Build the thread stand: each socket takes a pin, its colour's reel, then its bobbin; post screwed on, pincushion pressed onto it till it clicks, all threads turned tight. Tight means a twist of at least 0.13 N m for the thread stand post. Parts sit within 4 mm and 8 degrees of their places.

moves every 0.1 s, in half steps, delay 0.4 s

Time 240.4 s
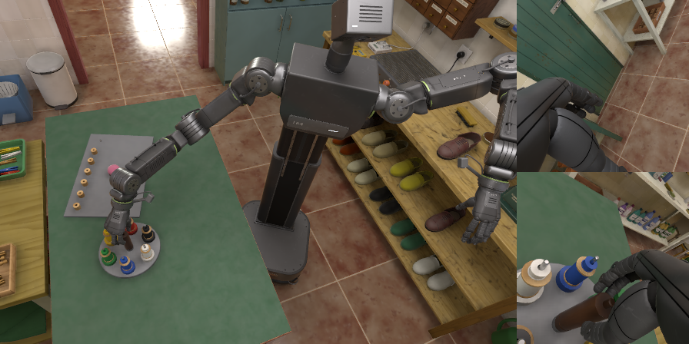C552 R420757373500600502483502401032t513517604i520563606m505562605r492534552l482534547e467711456 L658676356500600500518500598080t513510603i518411604m503410605r489410602l476412586e692620447

hold
hold
R501498504
R501500504500500500500
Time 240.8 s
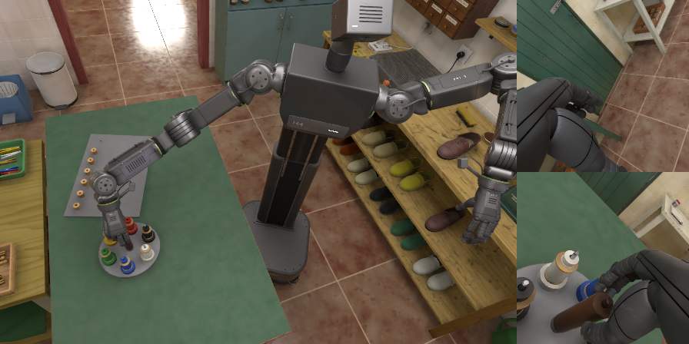C552 R419757373500600500543501410032t513517604i520562606m505562605r492534555l482533550e461700443 L658676356500600500518500598080t513510603i518411604m503410605r489410602l476412586e692620447

R500500502
hold
Rt500502501i500496500m500497500
R502498502500504500500t500504501i500494500m500495500
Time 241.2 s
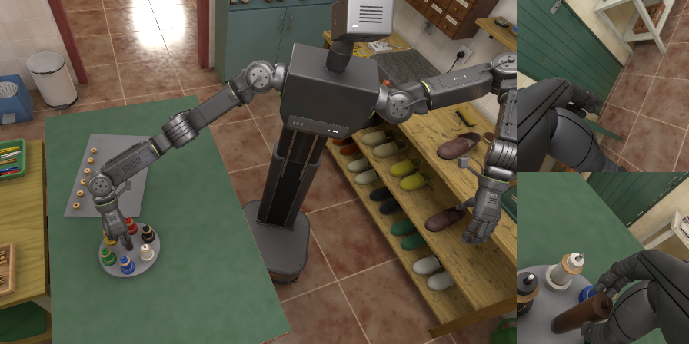C552 R419756373500600500549500413032t513517604i520562606m505562605r492534555l482533550e460697439 L658676356500600500518500598080t513510603i518411604m503410605r489410602l476412586e691619447

R502498502500506500500t500505500i500493500m500495500
R500498502500508500500t500506500i500493500m500495500
R500498502500510500500t500506500i500498500m500495500
R500498502500514500500t500503499i499496499m500499499
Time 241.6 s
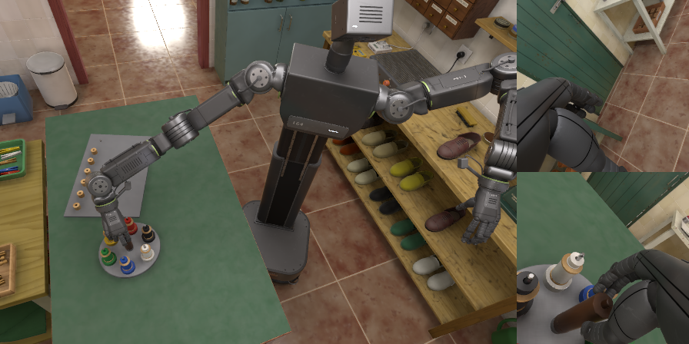C552 R419757373500600500549500413030t513518605i520559606m505561605r492534555l482533550e460697439 L658676356500600500518500598080t513510603i518411604m503410605r489410602l476412586e691620447

R501498504500520500500t501509497i499494498m500497498r500500499l501500499e499514533
R501498504500536500500t502514496i499491497m500494497r500500497l501500498
R501498504500558500500
R501498504498584500500l500500498
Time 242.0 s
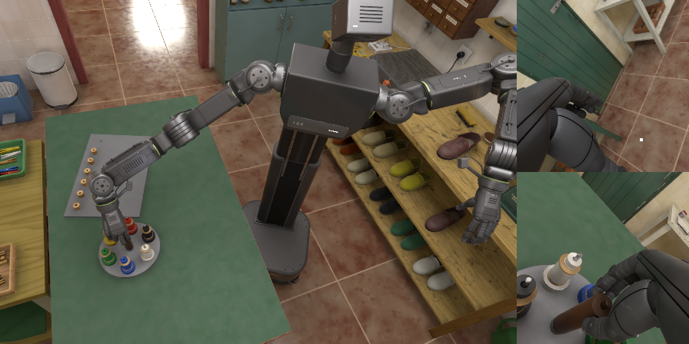C552 R419757373500600500545500411022t512521605i520556606m505556606r492534555l482533550e460698440 L658676356500600500518500598080t513510603i518411604m503410605r489410602l476412586e691619447

R501498504498604500500t502514496i498491497m500494498r500500498l500500498
R502498502498614500500r500500498
R502498502498618500500m500493498r499500498l500500498e541548530
R502498502498620502500i498490497r499500498
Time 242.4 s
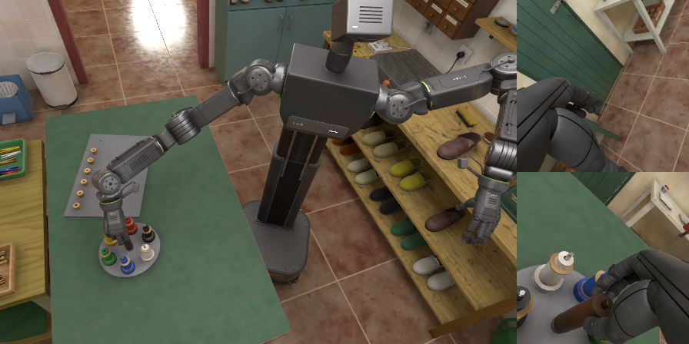C552 R419757373500600501522501402020t512523604i521555606m505556605r492534553l482533548e460701448 L658676356500600500518500598080t513510603i518411604m503410605r489410602l476412586e691620447

R500498502498622502500
R500498502500624502500t503513496r500501498l500501498
R500498502500620502500
R500498502500608502500
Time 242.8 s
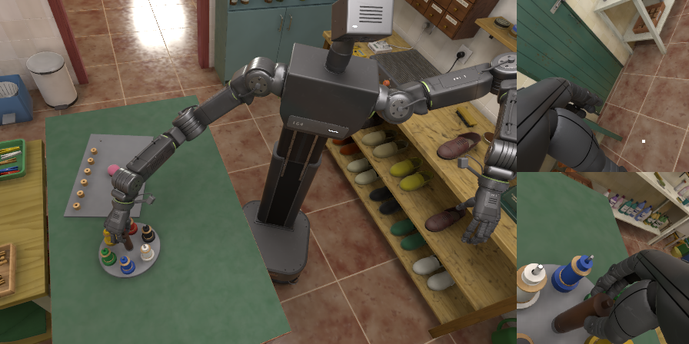C552 R420757373501600501457501410020t512523604i520555606m505557605r492534550l482533545e464708459 L658676356500600500518500598080t513510603i518411604m503410605r489410602l476412586e691620447

R503498504500588502500
R503496504502556502500r500501499l500501499
hold
hold
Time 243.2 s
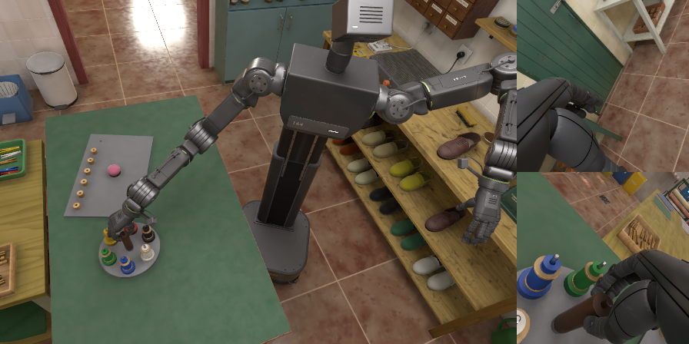C552 R420757373501600500408501460020t513523604i520555606m505556605r492535548l482534543e475717452 L658676356500600500518500598080t513510603i518411604m503410605r489410602l476412586e691620447

R503498504500502500500
hold
hold
R503498504502496500500t501510497i499493498m500495498
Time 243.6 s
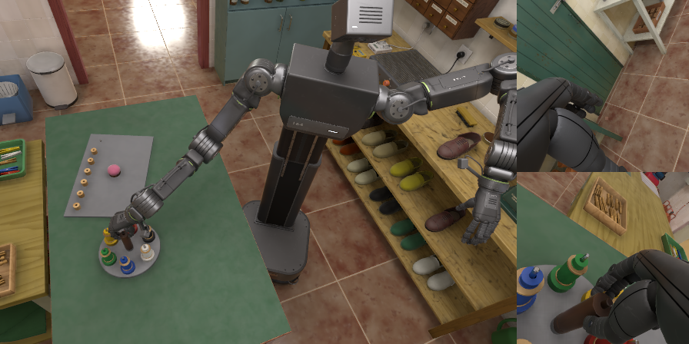C552 R419757373500600500400500491020t513523604i520555606m505556605r492536547l481535543e480718443 L658676356500600500518500598080t513510603i518411604m503410605r489410602l476412586e691620447

R503498504502494500500t500503499i500497499m500498499
R501498504502490500500t500499500i500501500m500501500
R501498504500484500500t500499500m500501500
R501498504500466500500t500498500i499501500m500502500
R500498502500444500500t500498500i499502500m500502500
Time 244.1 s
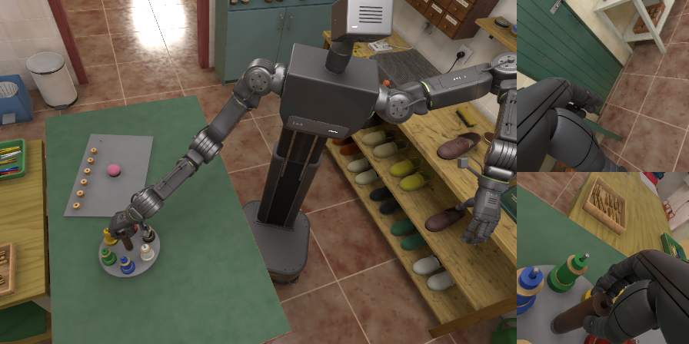C552 R420757373500600500400500491020t513523604i521555606m505556605r492536547l481535543e480718443 L658676356500600500518500598080t513510603i518411604m503410605r489410602l476412586e691620447

R500498502500416498500t500495500i500506500m500505500r500500501l500500501
R500498502500394498500i500505499m500504500r500498503
R499498504498380498500i500503499m500502500r500499505l501498504
R498498502498376500500i499500500r500499503l501498505
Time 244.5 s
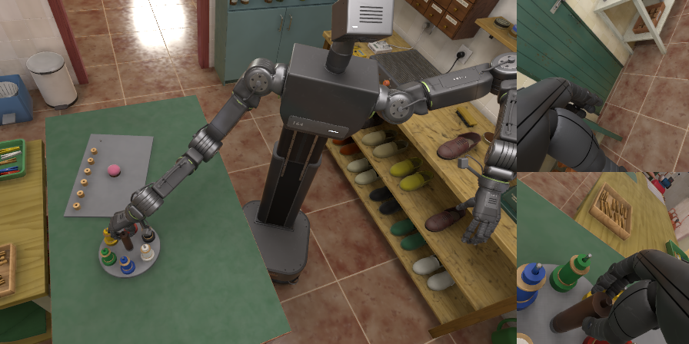C552 R420757373500600500401500484024t513521604i521557606m505558605r492536547l481535543e479718445 L658676356500600500518500598080t513510603i518411604m503410605r489410602l476412586e691620447

R498498502498376500500r500500502
R496496503498378498500i500499500r500500502
R496496503498378498500l500500501
R496494503498380498500r500500502l500500501
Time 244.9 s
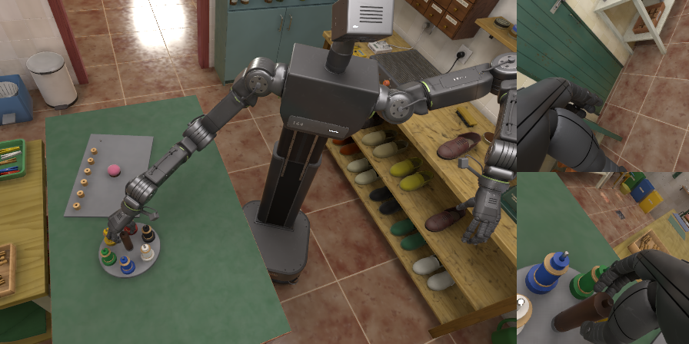C552 R420757373500600501421501439033t513517604i520563605m505563605r492534549l481535544e472715456 L658676356500600500518500598080t513510603i518411604m503410605r489410602l476412586e691620447

R498494500498390498500r500500502l500500501
R500496500498410498500l500500501
R502496502498442498500
R502496502r500500501
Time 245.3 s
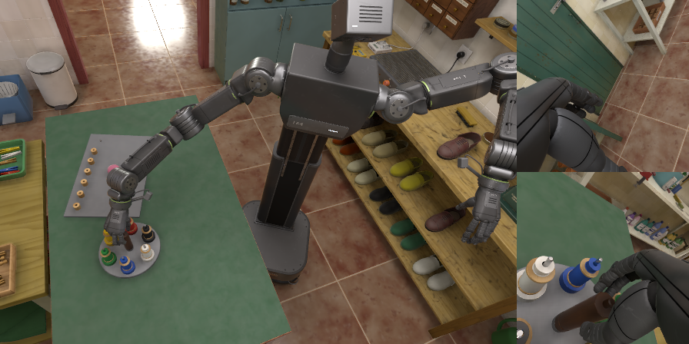C552 R420757374500600502492502400033t513516604i520562605m505562605r492534553l482533548e462705456 L658676356500600500518500598080t513510603i518411604m503410605r489410602l476412586e692620447

hold
hold
hold
R500498502500504500500t499502500i500498500m500497500
